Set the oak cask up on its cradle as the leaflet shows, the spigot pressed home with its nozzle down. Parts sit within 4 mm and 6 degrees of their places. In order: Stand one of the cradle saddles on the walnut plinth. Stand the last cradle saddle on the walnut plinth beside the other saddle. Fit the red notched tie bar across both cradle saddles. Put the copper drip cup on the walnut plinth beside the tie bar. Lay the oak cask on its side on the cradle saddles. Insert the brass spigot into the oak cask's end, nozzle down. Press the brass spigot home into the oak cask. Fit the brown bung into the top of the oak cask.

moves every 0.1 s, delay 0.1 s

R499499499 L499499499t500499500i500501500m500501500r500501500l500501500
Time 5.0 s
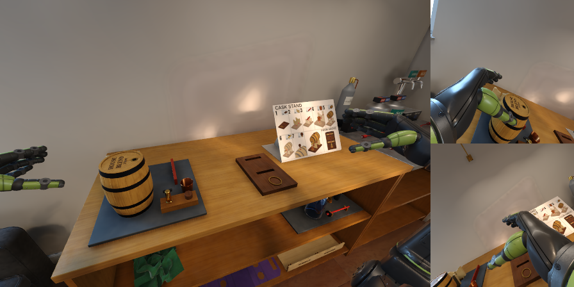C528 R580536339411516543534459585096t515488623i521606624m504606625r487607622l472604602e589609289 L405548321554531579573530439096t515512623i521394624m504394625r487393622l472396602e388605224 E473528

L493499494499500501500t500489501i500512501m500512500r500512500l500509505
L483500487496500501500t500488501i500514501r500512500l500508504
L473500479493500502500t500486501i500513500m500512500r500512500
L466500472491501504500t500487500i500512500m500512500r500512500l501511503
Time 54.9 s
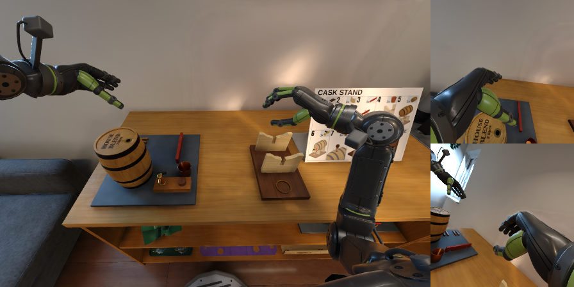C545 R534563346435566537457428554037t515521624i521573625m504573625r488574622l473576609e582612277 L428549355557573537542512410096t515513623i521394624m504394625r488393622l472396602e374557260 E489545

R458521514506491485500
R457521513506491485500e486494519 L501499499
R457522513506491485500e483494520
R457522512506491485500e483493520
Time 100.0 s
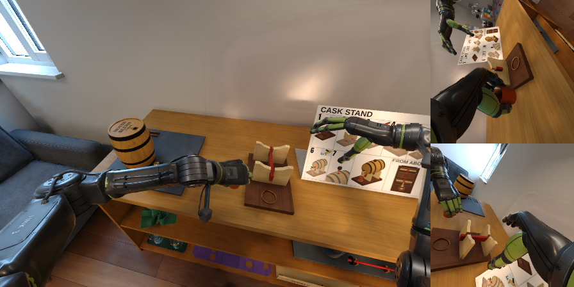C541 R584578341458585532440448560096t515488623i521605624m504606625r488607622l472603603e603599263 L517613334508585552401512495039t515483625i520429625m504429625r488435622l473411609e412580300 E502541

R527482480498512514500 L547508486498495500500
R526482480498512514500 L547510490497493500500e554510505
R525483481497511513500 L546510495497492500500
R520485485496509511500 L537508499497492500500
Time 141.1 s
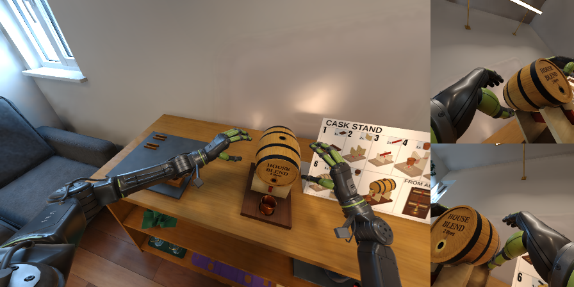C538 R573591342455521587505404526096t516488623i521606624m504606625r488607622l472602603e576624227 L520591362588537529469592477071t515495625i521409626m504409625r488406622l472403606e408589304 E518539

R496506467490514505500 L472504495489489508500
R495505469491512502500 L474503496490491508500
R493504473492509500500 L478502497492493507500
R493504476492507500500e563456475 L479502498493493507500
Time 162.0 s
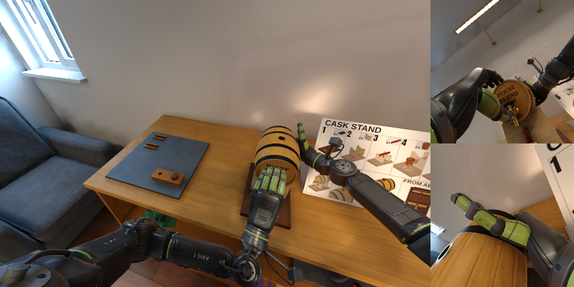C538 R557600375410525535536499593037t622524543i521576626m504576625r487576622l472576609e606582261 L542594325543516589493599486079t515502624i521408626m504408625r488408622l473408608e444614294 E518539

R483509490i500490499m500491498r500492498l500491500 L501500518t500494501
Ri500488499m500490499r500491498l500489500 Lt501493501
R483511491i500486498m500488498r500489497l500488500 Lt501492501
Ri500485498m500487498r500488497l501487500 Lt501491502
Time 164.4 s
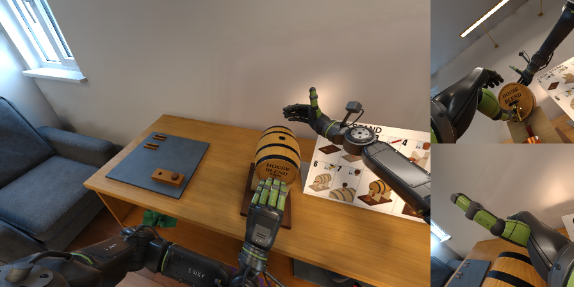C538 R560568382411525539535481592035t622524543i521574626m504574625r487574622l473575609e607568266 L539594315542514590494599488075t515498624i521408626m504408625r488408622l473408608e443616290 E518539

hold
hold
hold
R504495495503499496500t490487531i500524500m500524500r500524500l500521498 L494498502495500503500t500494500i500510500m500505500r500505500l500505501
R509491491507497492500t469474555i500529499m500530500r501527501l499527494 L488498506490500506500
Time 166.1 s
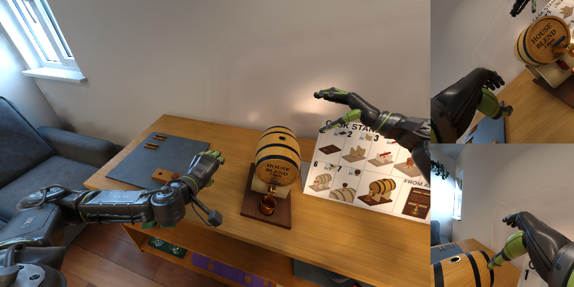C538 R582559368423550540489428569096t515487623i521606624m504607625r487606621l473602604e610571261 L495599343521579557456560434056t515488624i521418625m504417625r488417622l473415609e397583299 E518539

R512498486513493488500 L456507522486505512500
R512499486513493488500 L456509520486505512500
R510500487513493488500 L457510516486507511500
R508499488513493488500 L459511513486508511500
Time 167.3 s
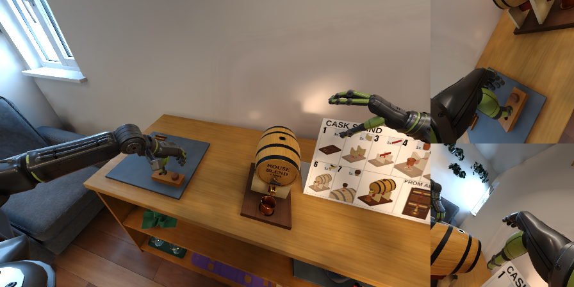C538 R590559359433558547453418533096t515487623i521606624m504607625r487606621l473602604e610567263 L457610358491599511426501433056t515489624i521418625m504418625r488417622l473415609e382560291 E518539

hold
hold
hold
hold
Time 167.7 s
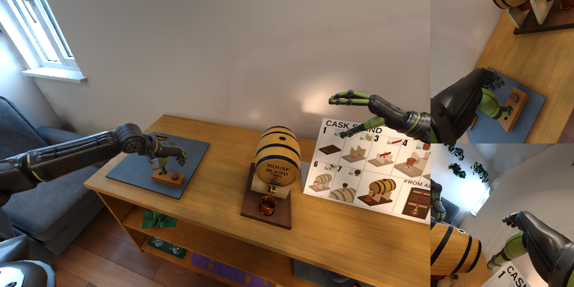C538 R590559359433558547453418533096t515487623i521606624m504607625r487606621l473602604e610567263 L457610358491599510426500433056t515489624i521418625m504418625r488417622l473415609e382560292 E518539

hold
hold
R501499498 L501499498
R501499497
L501499498
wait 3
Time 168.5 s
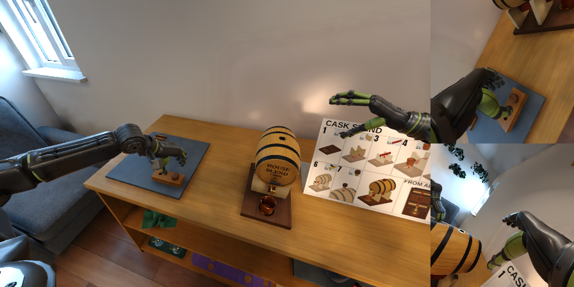C538 R591559359433558547453418533096t515487623i521606624m504607625r487606621l473602604e610567263 L458610357491599510426500433056t515489624i521418625m504418625r488417622l473415609e382560292 E518539

L500508500501500500500t500495500i500505500m500505500r500505500l500506500
L499517501
R500499499 L498522501t500495500i500505500m500505500r500505500l500506500
L498522501501501501500t500496500i500505500m500505500r500505500l500506500
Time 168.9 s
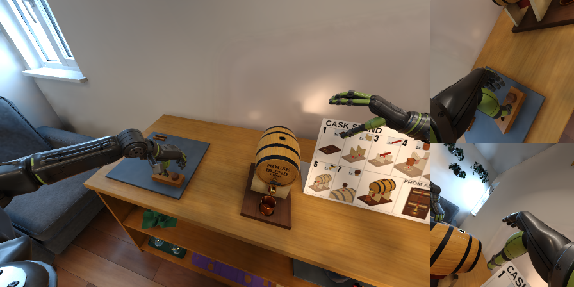C538 R591559359433558547453418533096t515487623i521606624m504607625r487606621l473602604e610567263 L457615358491599511426501433048t515485624i521422625m504422626r488421622l473421609e382561292 E518539

L499519501t500496500i500505500m500505500r500505500l500506500
L499516501t500496500i500505500m500505500r500505500l500506500
R500499498 L500508500t500496500i500505500m500505500r500505500l500505500
Lt500496500i500505500m500505500r500505500l500505500
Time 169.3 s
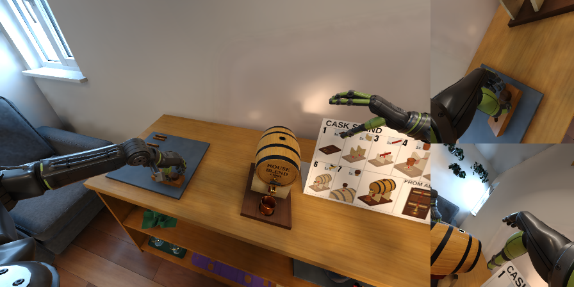C538 R591559359433558547453418533096t515487623i521606624m504607625r487606621l473602604e610567263 L457624359490599512425500434037t515480624i521428625m504428626r488428622l473428609e383564292 E518539

Lt500496500i500505500m500505500r500505500l500505500
Lt500496500i500505500m500505500r500505500l500505500
L500499499t500496500i500505500m500505500r500505500l500505500
Lt500496500i500506500m500506500r500505500l500504500
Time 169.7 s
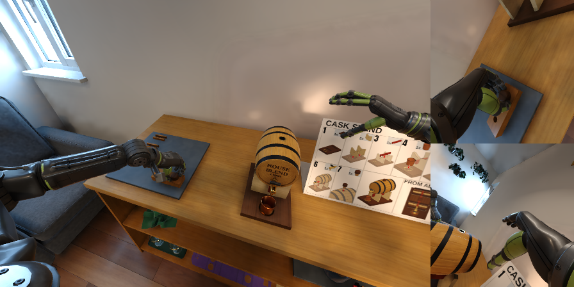C538 R591559359433558547453418533096t515487623i521606624m504607625r487606621l473602604e610567263 L457624359490599512425501434026t515475624i521435626m504434626r488434622l472435609e383564292 E518539

Lt500499500i500501500m500501500r500506500l500504500
Lt500490497i500505498m500502498
Lt501480494i499509496m500504497
Lt502474492i499513496m500507497
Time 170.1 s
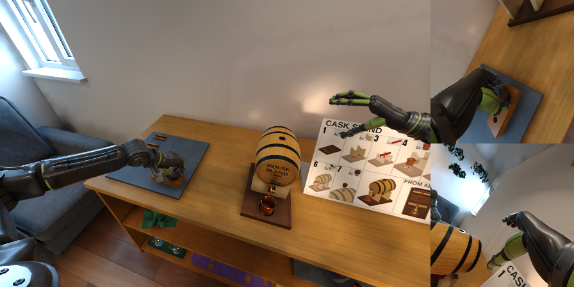C538 R591559359433558547453418533096t515487623i521606624m504607625r487606621l473602604e610567263 L457624359490599512425500433023t515474624i521436625m504436625r488440622l472439609e383564292 E518539

Lt502477492
Lt501484496i500511497r500501500
Lt501485496
L500498499
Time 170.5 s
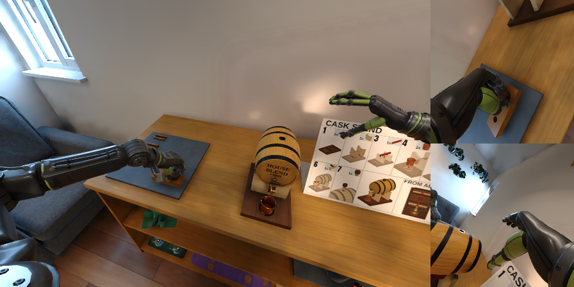C538 R591559359433558547453418533096t515487623i521606624m504607625r487606621l473602604e610567263 L457624359490599512425501433021t515472624i521436626m504435625r488441622l472439609e383564292 E518539

L500492499m501507498
L500486499
L500483499
L500483499
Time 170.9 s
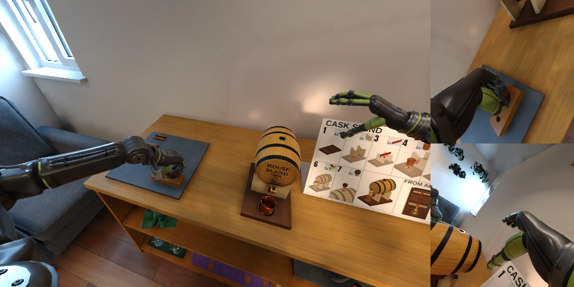C538 R591559359433558547453418533096t515487623i521606624m504607625r487606621l473602604e610567263 L457620359490599512425501433022t515472624i522436626m504435626r488442622l472439609e383563292 E518539

L501489499
L500496499
hold
hold
hold
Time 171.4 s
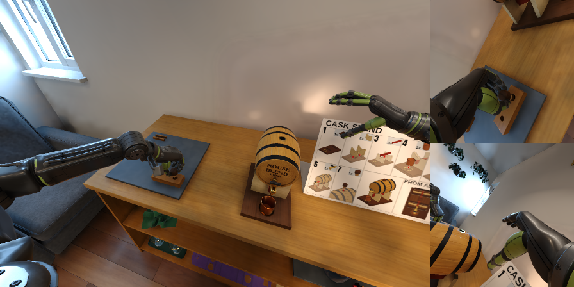C538 R591559359433558547453418533096t515487623i521606624m504607625r487606621l473602604e610567263 L457617359490599512425501433022t515472624i522437626m504435626r488442622l472439609e383562292 E518539

L508490499501501499500
L517480500502502499500
L529473502503503499500
L538471503503503498500e519502523
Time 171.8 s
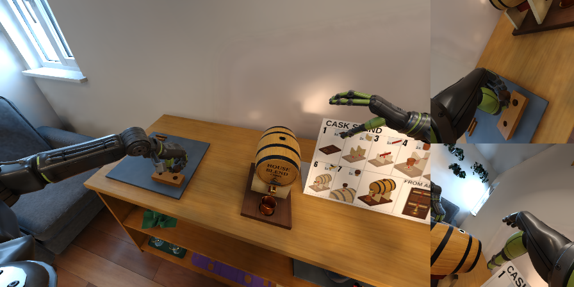C538 R591559359433558547453418533096t515487623i521606624m504607625r487606621l473602604e610567263 L462612359492599514424503435022t515472624i522437625m504435626r488442622l472439609e384562294 E518539

L542469503503503498500
L541469502503503498500
L541469501503503498500
L541469501503503498500
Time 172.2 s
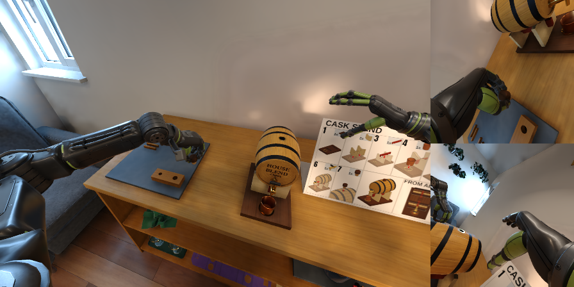C538 R591559359433558547453418533096t515487623i521606624m504607625r487606621l473602604e610567263 L479599361495598518421508439022t515472624i522437625m504435626r488442622l472439609e393563304 E518539

L541468500503504497500
L541469500503503497500
L541470499503503497500
L541471498503503497500
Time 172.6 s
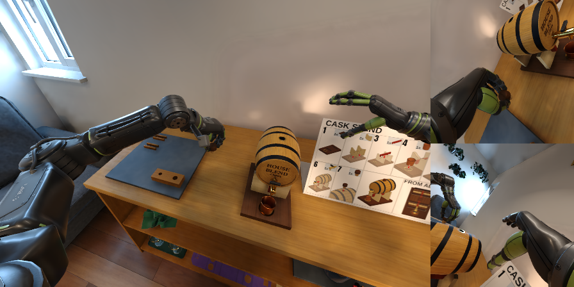C538 R591559359433558547453418533096t515487623i521606624m504607625r487606621l473602604e610567263 L498586362500597522419513443022t515472624i522437625m504435626r488442622l472439609e406563314 E518539

L542471497503504497500e536489518
L543472496502504497500e536488516
L543474495502503496500e538488514
Re500497501 L544477494502503496500
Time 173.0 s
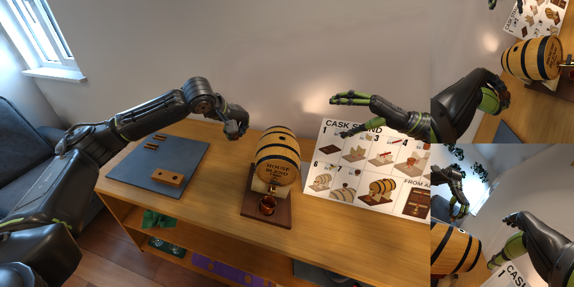C538 R591559359433557547453418533096t515487623i521606624m504607625r487606621l473602604e610567263 L516573361505597525417518448022t515472624i522437625m504435626r488442622l472439609e421558322 E518539

L545480493502503496500
L546482492501503495500
L546487492501504495500
L544490492501504495500
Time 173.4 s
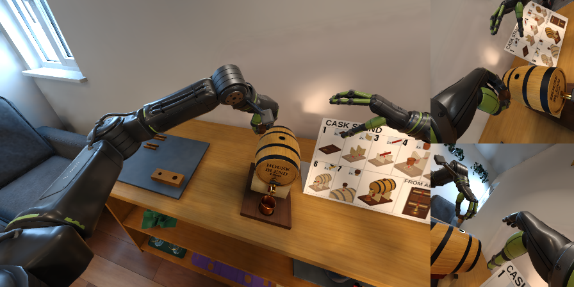C538 R591559359433557547453418533096t515487623i521606624m504607625r487606621l473602604e610567262 L537565358513596526416524452022t515472624i522437625m504435626r488442622l472439609e438554326 E518539

L537496492501504495500t502483495m500508497
L526500494501504495500
L512501497t502482495i499512496
L502500498
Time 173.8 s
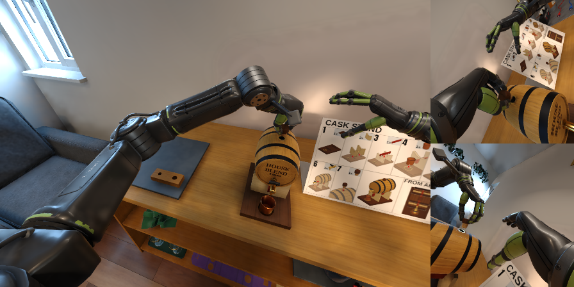C538 R590559359433557547453418533096t515487623i521606624m504607625r487606621l473602604e610567262 L552564356520594526415530458021t516472624i522437625m504436626r488442622l472439609e450554326 E518539

hold
Lt501484496i499510497m501507497
hold
hold
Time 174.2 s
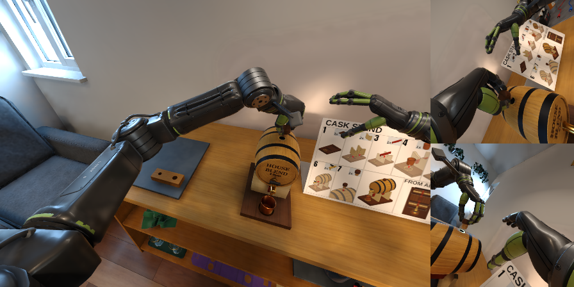C538 R591559359433557547453418533096t515487623i521606624m504607625r487606621l473602604e610567262 L552565356520594527415530458021t516473624i522437625m504436626r488442622l472439609e451555326 E518539

hold
hold
L497499500
hold
hold
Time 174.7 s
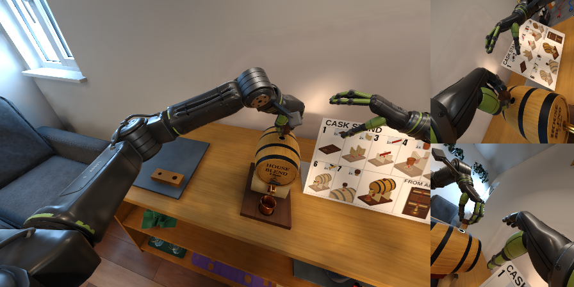C538 R591559359433557547453418533096t515487623i521606624m504607625r487606621l473602604e610567262 L552565356520594527415530458022t516473624i521437625m504436625r488442622l472439609e451555326 E518539

hold
L496502501499500499500
L494505502498500499500
L495506502
L497504500
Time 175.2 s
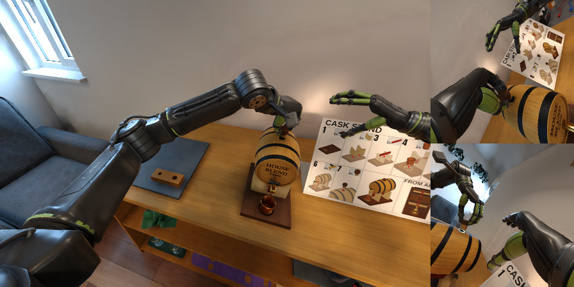C538 R591559359433557547453418533096t515487623i521606624m504607625r487606621l473602604e610567262 L551566356521594525415530457022t516473624i521437625m504436625r488442622l472439609e449556326 E518539

L498503499499500502500
L499502499497500505500
L502501500495500510500
L504501502493500514500
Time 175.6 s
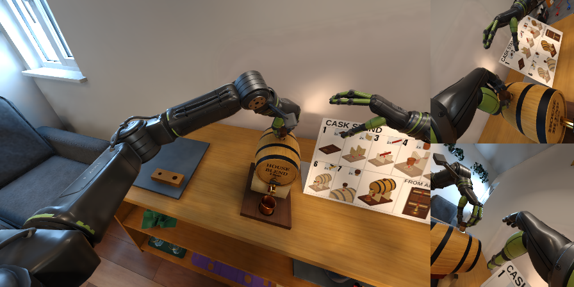C538 R591559359433557547453418533096t515487623i521606624m504607625r487606621l473602604e610567262 L551568357518596523414527457022t516473624i521437625m504436625r488442622l472439609e450556326 E518539

L505501503492500516500t501483495
L505501503492500516500t501481494i499511496
L502501502495500511500t501479493i499512496m500507497
Lt502477492i499513495m500508497
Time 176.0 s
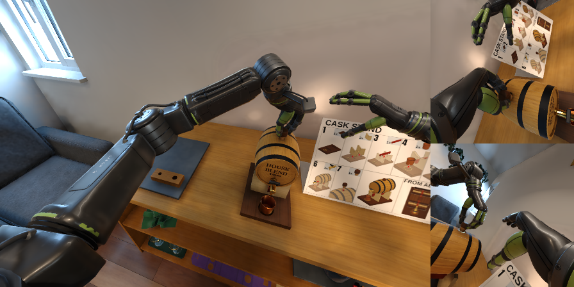C538 R591559359433557547453418533096t515487623i521606624m504607625r487606621l473602604e610567263 L552568358496599512411502455021t516473624i521437625m504436625r488442622l472439609e463547325 E518539

Lt502476492
hold
Li499514496
hold
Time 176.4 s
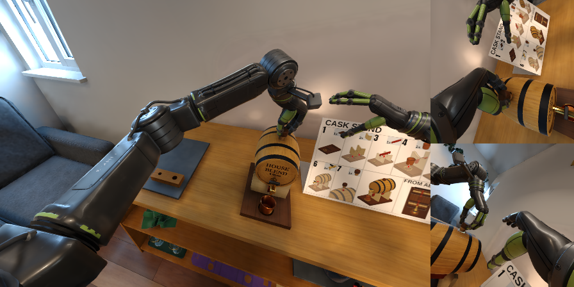C538 R590559359433557547453418533096t515487623i521606624m504607625r487606621l473602604e610567263 L552568358493599510411498455021t516472624i522437625m504436625r488442622l472439609e465546324 E518539

hold
L498500499t500488497i499507498m500504499
L498499499t500499500i500500499m500501500
L498499499500500500500t500502500i500498500m500498500r500498500l500498500
Lt500504500i500496500m500496500r500495500l500495500
Lt500509500i500490500m500490500r500484500l499488501
L499497499t499518500i500479500m500481500r500478500l500480501
L499489498501500497500t499514500i500484500m500485500l500483500
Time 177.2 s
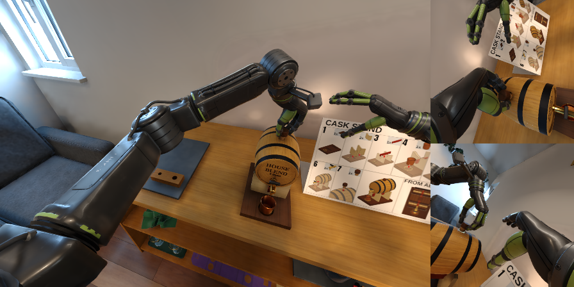C538 R590559359433557547453418533096t515487623i521606624m504607625r487606621l473602604e610567262 L552569357492599510411497455032t516477624i522431625m504430625r488435622l472433609e465546324 E518539

L499481497502500494500i500492500r500489500l502490499
L498484496503501489500t500502500l501494499e483503503
L497490495503501484500
L497495495503501482500
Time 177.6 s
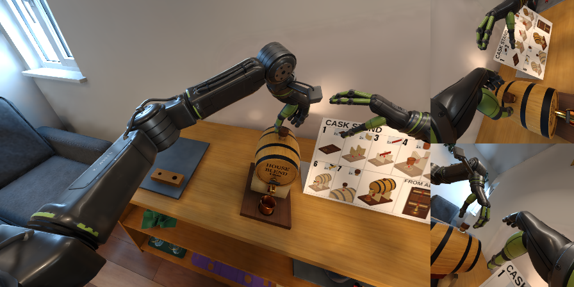C538 R590559359433557547453418533096t515487623i521606624m504607625r487606621l473602604e610567262 L553563357501599513410507456061t515491624i522415626m504415625r488416622l473415609e461545325 E518539

L498494495504501482500
L498496494504501482500i499500500
L498495494504501483500
L498496495503501486500
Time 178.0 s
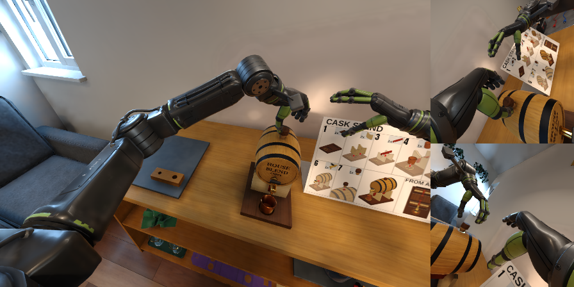C538 R591558359433557547453418533096t515487623i521606624m504607625r487606621l473602604e610566262 L554560355528594518415533458061t515491624i521415626m504415625r488415622l473413609e451554326 E518539

L498497496502501490500
L499498498501500495500
L499499499500500498500
hold
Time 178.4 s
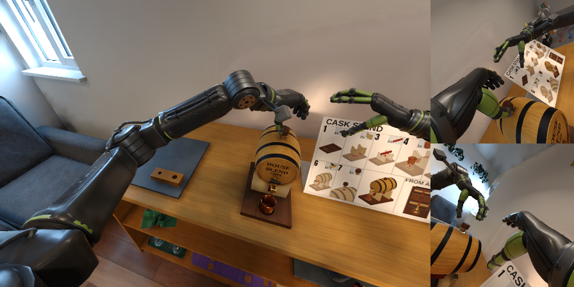C538 R591558359433557547453418533096t515487623i521606624m504607625r487606621l473602604e610566262 L554559354542588521421547461061t515491624i521415626m504415625r488415622l473413609e446560326 E518539

hold
Lt500499500
Lt516493501i501490499m500496501r500499500
Lt543469494i502477496m500484501r499489500l499497499
Lt553446477i504457483m500460496r498471496l495487495
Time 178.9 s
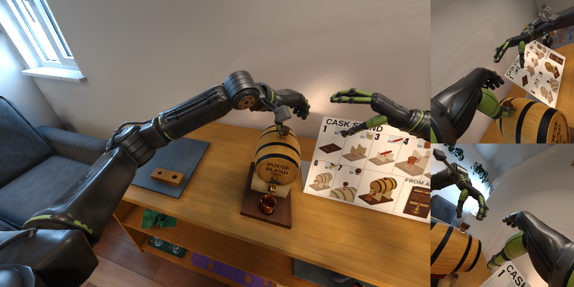C538 R591558359433557547453418533096t515487623i521606624m504607625r487606621l473602604e610566263 L554559354542588521421547461061t519489625i521413625m504414626r488415622l473413609e446560326 E518539

Lt534431460i505458478m501447484r496455486l491477489
Lt500435456m501457481r496456478l490473483
Lt484459472m501478485r498477486l493478482
Lt488483488i501492492m500490491r499490491
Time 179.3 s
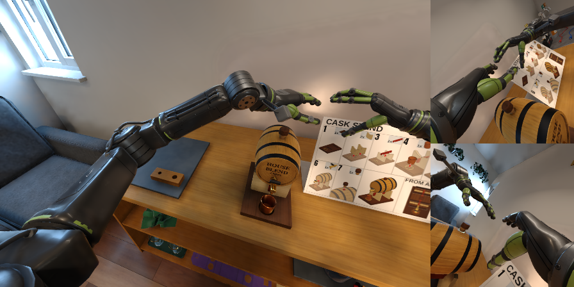C538 R591558359433557547453418533096t515487623i521606624m504607625r487606621l473602604e610566263 L554559354542588521421547461039t573416586i526364605m504359613r484368609l464390598e446560326 E518539

Lt491495498m500493493r499495494
L498501499t495498500l499498498
L499514499m500498498
L499528499r500499499
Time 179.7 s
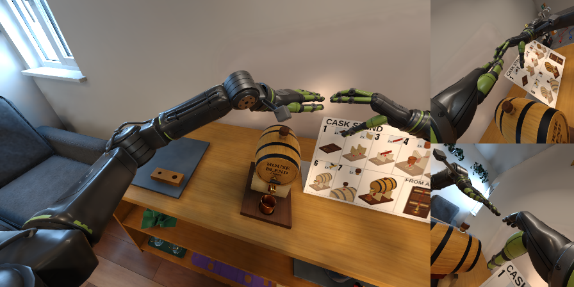C538 R591558359433557547453418533096t515487623i521606624m504607625r487606621l473602604e610566263 L554559354542588521421547461031t557397575i527357597m504347602r482356598l460377586e446560326 E518539

L498540499t500499499l500499498
L498544499501500500500t500499499
L498540499l500500499
L499530499l500501501
